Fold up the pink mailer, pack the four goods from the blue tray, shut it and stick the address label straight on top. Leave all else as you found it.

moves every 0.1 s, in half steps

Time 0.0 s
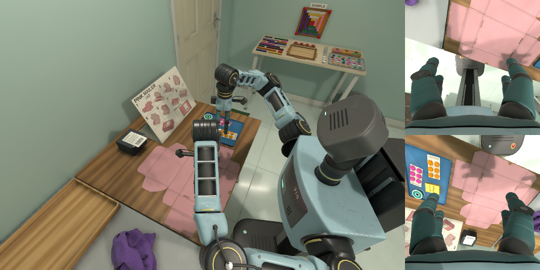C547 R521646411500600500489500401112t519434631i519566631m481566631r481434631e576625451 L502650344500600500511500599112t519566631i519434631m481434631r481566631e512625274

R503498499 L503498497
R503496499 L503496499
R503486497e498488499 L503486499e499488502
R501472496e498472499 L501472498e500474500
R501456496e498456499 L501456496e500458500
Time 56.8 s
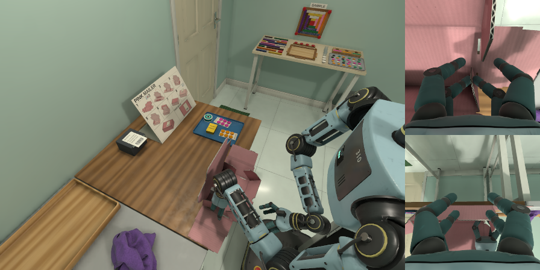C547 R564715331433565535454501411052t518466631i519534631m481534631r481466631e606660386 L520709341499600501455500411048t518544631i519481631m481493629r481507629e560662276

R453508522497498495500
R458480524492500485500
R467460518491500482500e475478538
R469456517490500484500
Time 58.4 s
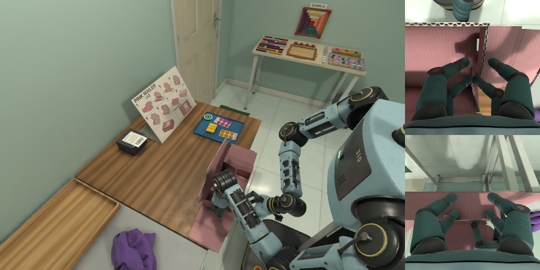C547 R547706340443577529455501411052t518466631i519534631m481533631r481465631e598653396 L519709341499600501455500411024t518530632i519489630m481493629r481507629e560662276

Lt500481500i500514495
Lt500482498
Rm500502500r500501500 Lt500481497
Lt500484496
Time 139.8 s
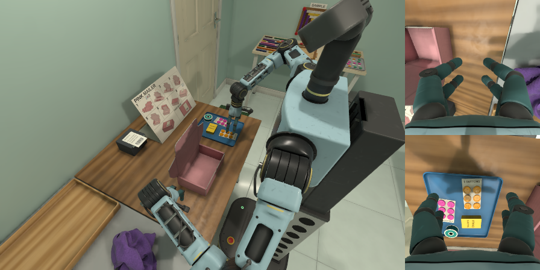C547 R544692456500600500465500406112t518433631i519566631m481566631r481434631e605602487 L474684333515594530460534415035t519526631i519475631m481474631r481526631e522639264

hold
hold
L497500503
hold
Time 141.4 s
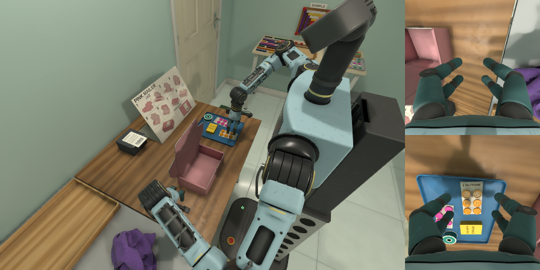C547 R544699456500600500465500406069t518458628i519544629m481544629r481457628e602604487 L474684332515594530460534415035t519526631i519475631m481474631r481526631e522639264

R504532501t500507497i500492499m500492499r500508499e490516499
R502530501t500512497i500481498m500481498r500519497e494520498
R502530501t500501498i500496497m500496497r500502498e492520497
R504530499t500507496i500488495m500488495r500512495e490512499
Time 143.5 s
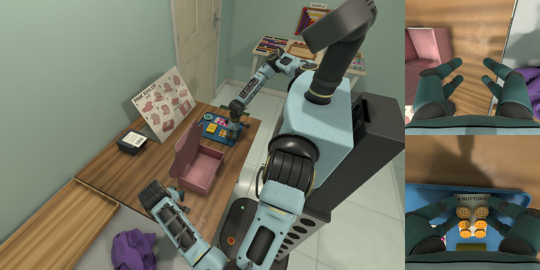C547 R545718456500600500465500406042t519471615i519529615m481529615r481471615e594612485 L474684332515594531460534415035t519526631i519475631m481474631r481526631e522639264

R502504501t500515492i500477487m500476487r500524487
Rt500511495i500484492m500484492r500516492
Rt500509496i500487494m500487494r500514494
Rt500508496r500513494
Rt500508497i500488495m500488495
Rt500507497r500512495
Ri500489495m500489495
R502500501r500511495
R502494501i500490496m500489496r500511496
R502484501
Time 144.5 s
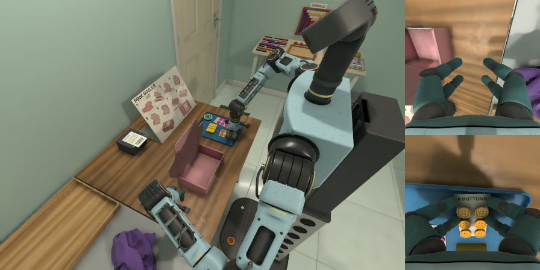C547 R545718456500600500465500406041t519471614i519529615m481529615r481471614e594612485 L474684332515594531460534415035t519526631i519475631m481474631r481526631e522639264

R503474499t500506498m500490496
R503450499
R503418499
R498390493
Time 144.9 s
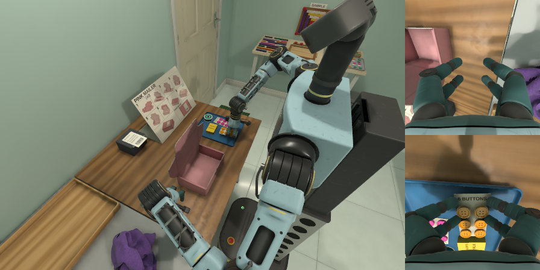C547 R545711456500600500465500406041t519471614i519529615m481529615r481471614e598609486 L474684332515594531460534415035t519526631i519475631m481474631r481526631e522639264

R491378482
R478394459e497468503
R460428430501502498500
R444460403
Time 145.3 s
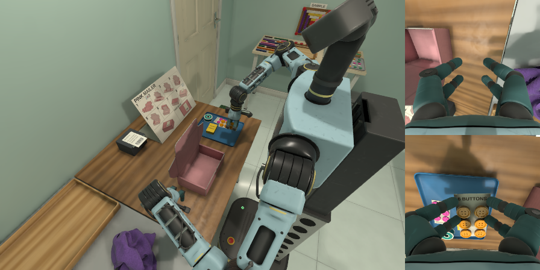C547 R542694451499600500465500406041t519471614i519529615m481529615r481471614e600604487 L474684332515594530460534415035t519526631i519475631m481474631r481526631e522639264

R434482388501504498500
R433494383
R434498381499504502500
R434498381499504502500e375520450
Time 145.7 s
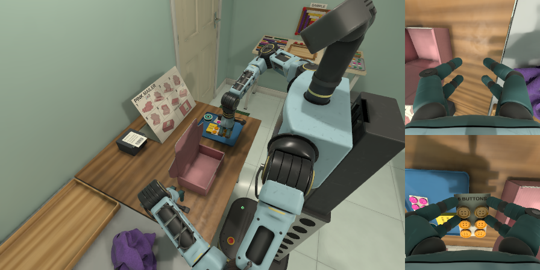C547 R530692433501600501463501407041t519471614i519529615m481529615r481471614e579606483 L473684332515594530460534415035t519526631i519475631m481474631r481526631e522639264

R434498381e379520439
R432498381497504501500e386518431
R432500382497504501500e394520420
R432500382
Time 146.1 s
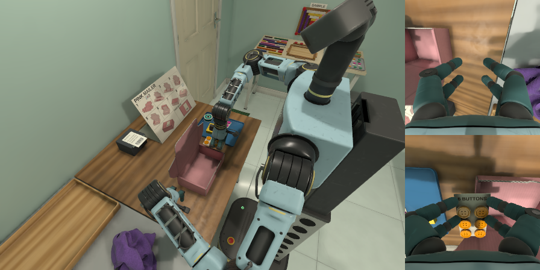C547 R519692413501600501460501408041t519471614i519529615m481529615r481471614e559610472 L473684332515594530460534415035t519526631i519475631m481474631r481526631e522639264

R432498382499504502500
R433498383499504502500
R432498382
R438514393499504504500
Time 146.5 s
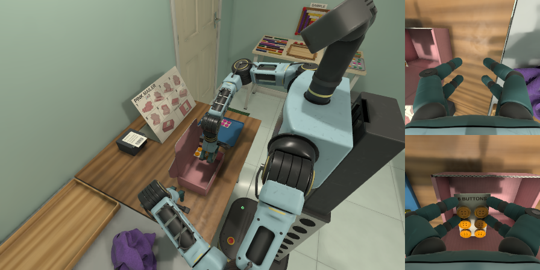C547 R508692394501600501459501409041t519471614i519529615m481529615r481471614e545613455 L473684332515594530460534415035t519526631i519475631m481474631r481526631e522639264

R451540414e459530408
R466570443e478540427
R482592471e491546444
R495602490
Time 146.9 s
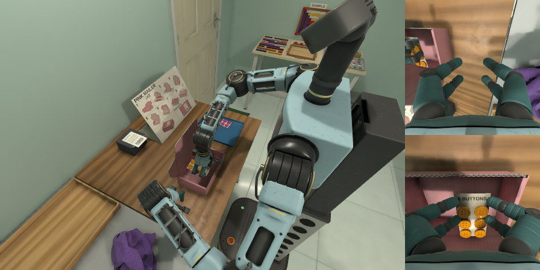C547 R501701381501600501457501410041t519471614i519529615m481529615r481471614e540619442 L473684332515594531460534415035t519526631i519475631m481474631r481526631e522639264

R500598500
R503584503
R503562505499500502500
R503540505
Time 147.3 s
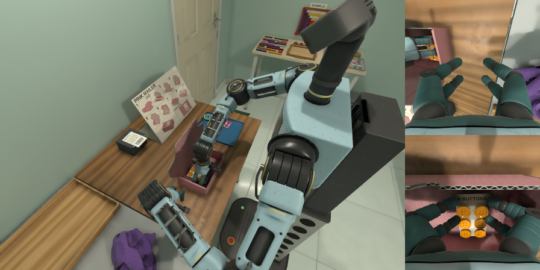C547 R501715381501600500457501410041t519471614i519529615m481529615r481471614e541627437 L473684332515594531460534415035t519526631i519475631m481474631r481526631e522639264

hold
R503508503
hold
hold
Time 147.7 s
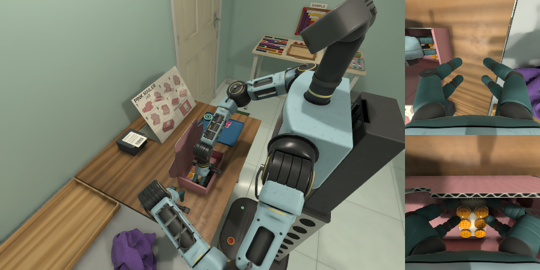C547 R501718381500600500457500410041t519471614i519529615m481529615r481471614e542628436 L473684332515594531460534415035t519526631i519475631m481474631r481526631e522639264

R502500501
R502496501t500505498i500492497m500492497r500508497
R502478501t500502499i500497499m500497499r500503499
R502454501t500498502i500502502m500502502r500498502
R502420501t500494504i500505504m500505504r500495504
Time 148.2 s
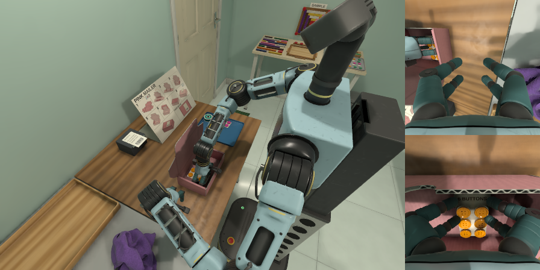C547 R501715381500600500457500410042t519471615i519529615m481529615r481471615e541627437 L473684332515594531460534415035t519526631i519475631m481474631r481526631e522639264

R503394503t500494504i500506504m500506504r500494504e489442534
R507380517t500495503i500505503r500495503
R514384534m500503501
R527416566501502498500i500502500r500498500
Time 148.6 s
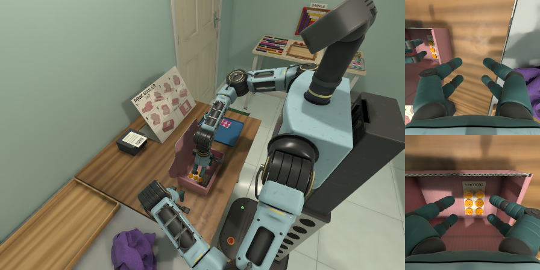C547 R501698383499600500457500410054t519464619i519535619m481535619r481465619e540618445 L473684332515594531460534415035t519526631i519475631m481474631r481526631e522639264

R537450597m500502500r500498500
R544478620501504498500i500501500
R550492628501504498500i500501500e570474601
R551496631501504498500e578476595
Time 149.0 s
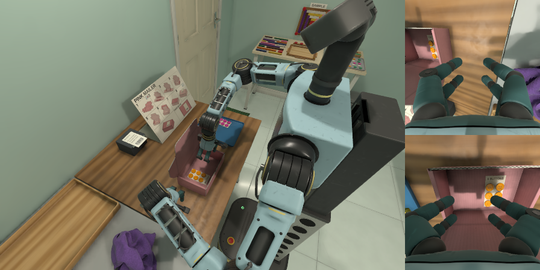C547 R507691400499600500456499410056t519464619i519536619m481536619r481464619e549612461 L474684332515594531460534415035t519526631i519475631m481474631r481526631e522639264

R551498631501504498500e583476587
R550498630501504498500e589476580
R549498632501504498500
R544498633501504498500
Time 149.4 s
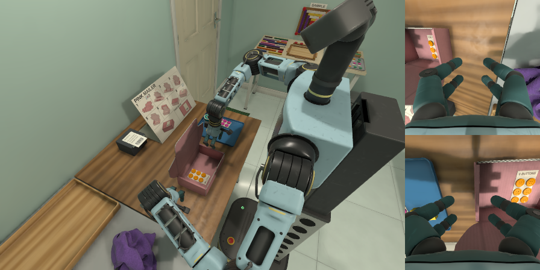C547 R515691421499600500454499411056t519464619i519536619m481536619r481464619e563608475 L474684332515594531460534415035t519526631i519475631m481474631r481526631e522639264

R540498633501504498500
R536500634501504498500
R531502635501504498500
R527502635502506501500
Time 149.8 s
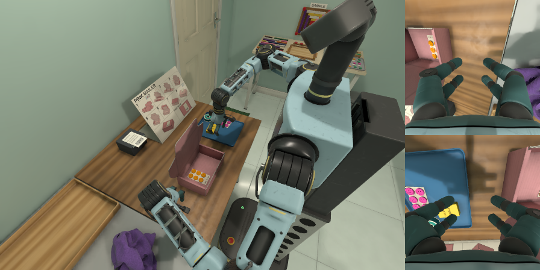C547 R520691443500600499452499412056t519464619i519536619m481536619r481464619e579606483 L474684332515594531460534415035t519526631i519475631m481474631r481526631e522639264

R524502637e570486519
R522502636502504501500e561486514
R520502635503504499500
R520502635501504498500
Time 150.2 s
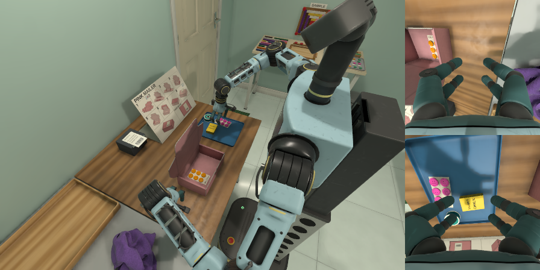C547 R524691466500600499450499413056t519464619i519536619m481536619r481464619e591604486 L474684332515594531460534415035t519526631i519475631m481474631r481526631e522639264

R519502633502504501500
R519508616502504501500
R516516592
R509526556
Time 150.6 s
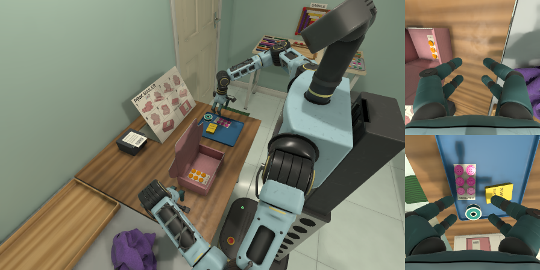C547 R526693486500600499448499415056t519464619i519536619m481536619r481464619e596604486 L474684332515594531460534415035t519526631i519475631m481474631r481526631e522639264

R506528527
R501522509
R502510501
hold
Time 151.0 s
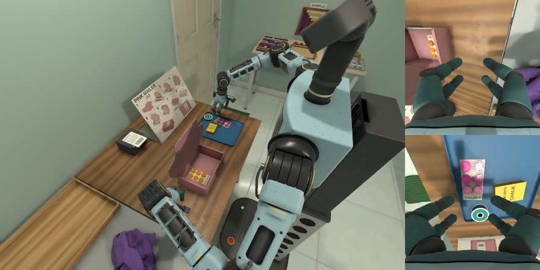C547 R527697490500600500448500415056t519464619i519536619m481536619r481464619e595606486 L474684332515594530460534415035t519526631i519475631m481474631r481526631e522639264

hold
hold
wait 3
R499500497
hold
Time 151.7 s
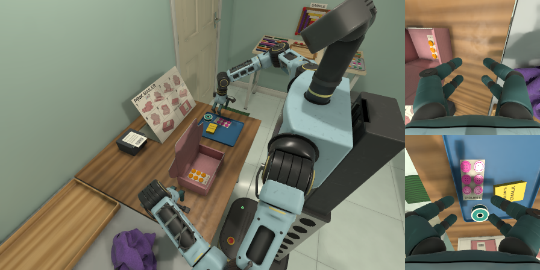C547 R527697489500600500448500415056t519464619i519536619m481536619r481464619e595606486 L474684332515594530460534415035t519526631i519475631m481474631r481526631e522639264

hold
hold
hold
R501536498500502500500t500500499i500499499m500499499r500501499
R497572495e465522492
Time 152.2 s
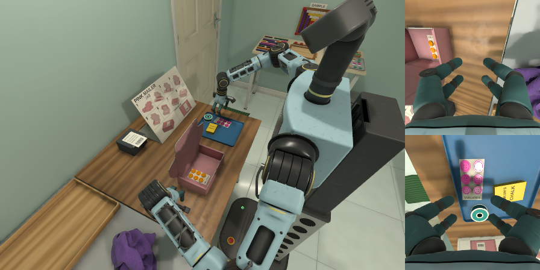C547 R526698489500600500448500415056t519464619i519536619m481536619r481464619e594606486 L474684332515594530460534415035t519526631i519475631m481474631r481526631e522639264

R498598493498502499500
R497598495500502500500
R501576498
R503550499
